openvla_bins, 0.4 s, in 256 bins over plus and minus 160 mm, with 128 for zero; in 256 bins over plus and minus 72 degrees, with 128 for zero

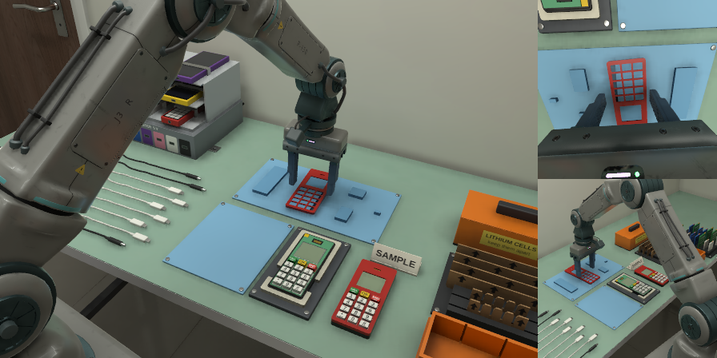R 84 8 955, -2 83 56, -91 -25 34, 68. Base. Camera 588, 0 -82 -57

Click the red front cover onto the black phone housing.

130 126 139 128 128 128 157 128 128 128
